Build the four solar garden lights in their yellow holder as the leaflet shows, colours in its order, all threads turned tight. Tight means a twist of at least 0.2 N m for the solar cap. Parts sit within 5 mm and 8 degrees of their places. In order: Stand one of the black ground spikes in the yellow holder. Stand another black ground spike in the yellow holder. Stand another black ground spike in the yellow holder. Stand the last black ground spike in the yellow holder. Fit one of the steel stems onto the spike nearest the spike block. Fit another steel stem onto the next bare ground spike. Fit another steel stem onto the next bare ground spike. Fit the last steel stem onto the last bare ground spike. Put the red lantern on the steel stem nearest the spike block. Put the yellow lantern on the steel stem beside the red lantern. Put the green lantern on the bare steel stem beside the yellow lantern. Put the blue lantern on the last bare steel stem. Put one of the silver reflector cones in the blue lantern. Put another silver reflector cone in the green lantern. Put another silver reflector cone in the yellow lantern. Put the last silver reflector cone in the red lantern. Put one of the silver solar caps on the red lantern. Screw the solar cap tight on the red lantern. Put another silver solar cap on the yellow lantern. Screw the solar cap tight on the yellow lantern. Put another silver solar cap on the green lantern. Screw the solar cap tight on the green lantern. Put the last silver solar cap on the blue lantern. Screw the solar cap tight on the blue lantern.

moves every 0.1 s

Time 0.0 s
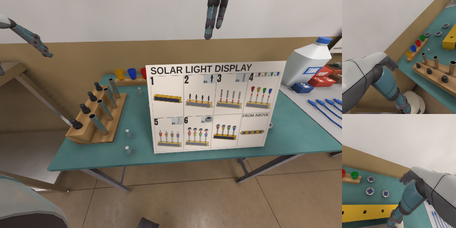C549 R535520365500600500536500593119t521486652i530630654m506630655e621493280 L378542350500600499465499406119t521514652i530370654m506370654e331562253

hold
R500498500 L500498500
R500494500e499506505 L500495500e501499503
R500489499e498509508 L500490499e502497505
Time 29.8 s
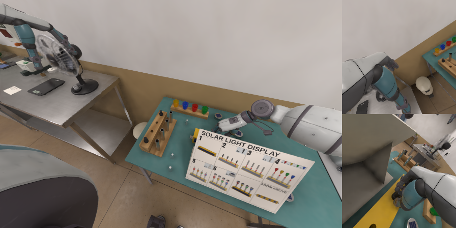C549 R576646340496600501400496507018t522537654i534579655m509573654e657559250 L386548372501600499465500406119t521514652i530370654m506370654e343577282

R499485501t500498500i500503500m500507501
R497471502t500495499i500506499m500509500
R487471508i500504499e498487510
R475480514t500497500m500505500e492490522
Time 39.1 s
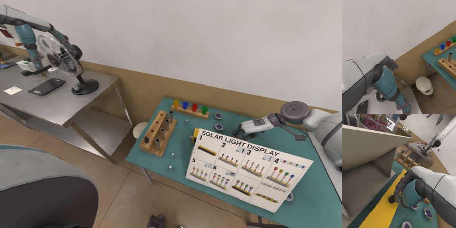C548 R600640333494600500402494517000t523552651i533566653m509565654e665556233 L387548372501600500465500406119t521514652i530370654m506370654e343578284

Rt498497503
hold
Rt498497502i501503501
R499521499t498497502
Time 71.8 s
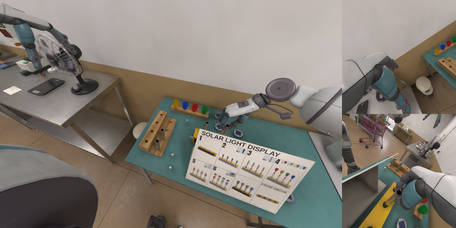C549 R576619340497600497401497517007t521542653i534576655m509563653e660550246 L386548371501600499465500406119t521514652i530370654m506370654e343577282

R500517500t503508498i498491497m500501500
R500515500t501503499i499497499
R500506500t500499500i500501500
hold
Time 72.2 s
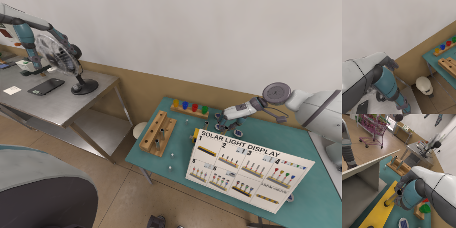C549 R576624340497600497401497517009t521541653i534578655m509563653e659553247 L386548371501600499465500406119t521514652i530370654m506370654e342577282

Rt500499500i500501500m500502500
Rt500499500
Rt500497500i500503500m500504501
Rt500495500i500504499m500508501
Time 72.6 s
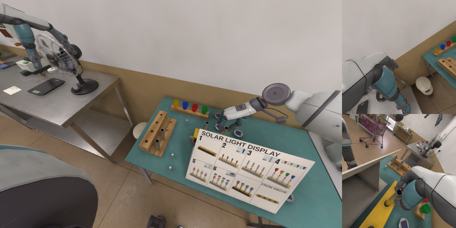C549 R576625340497600497401497517012t521539653i534579655m509565653e660553247 L386548371501600499465500406119t521514652i530370654m506370654e343577282

Rt501496500i500502499m500511501
Rt501499500i500499499m500510500
R500497500t501500500m500507501
R500484500t500497500i500502500m500508500e501490500
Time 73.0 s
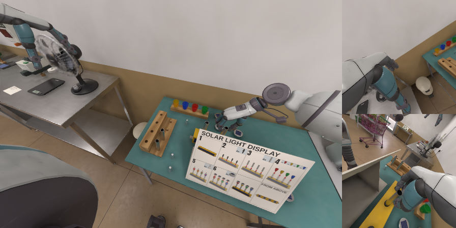C549 R576624340497600497401497517022t521536653i534580654m509577654e660553247 L386548371501600499465500406119t521514652i530370654m506370654e343577282

R498471501t500494500i500506500m500508500e501485500
R488470501500499500500i500505500m500506500e499487506
R476478502e495492514
R462489504500498500500e491496523
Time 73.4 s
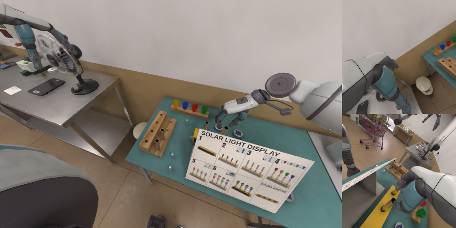C548 R571614341497600497401497516034t521531653i534585654m509584654e659548249 L386548372501600499465499406119t521514652i530370654m506370654e343577283

R452494506501497500500e487497530
R447503505500497499500e483501536
R446504505500497499500e481501537
R446506504501497500500e479502536
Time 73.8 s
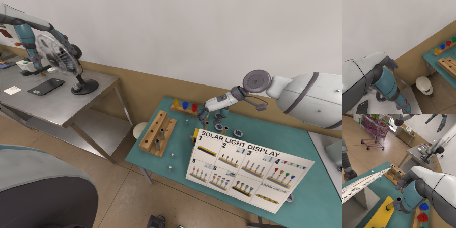C549 R549613343498600497401499511034t521531653i534586654m509585654e652547264 L386548372501600499465499406119t521514652i530370654m506370654e343577282

R448509504501497500500e477504536
R448511504501497500500e475505536
R448512505501497500500e473506535
R448513505501497500500e471507535
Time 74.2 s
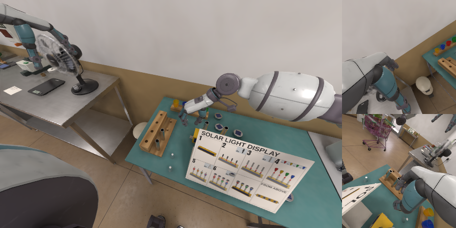C549 R526618345499600498400500507034t521531653i534586654m509585654e641549280 L387548372500600499465499406119t521514652i530370654m506370654e343577283

R449515504501497500500e469508534
R449518504501497500500e468509533
R450517505502497500500e466509531
R454519503e467511527
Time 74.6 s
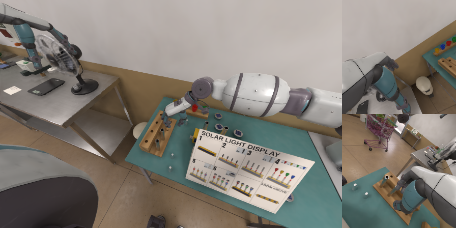C549 R504625347500600499400500502034t521531653i534586654m509585654e626552295 L386548372500600499465499406119t521514652i530370654m506370654e343577282

R460520503501498501500e469512522
R469520503501498501500
R480518502501498500500
R491512500
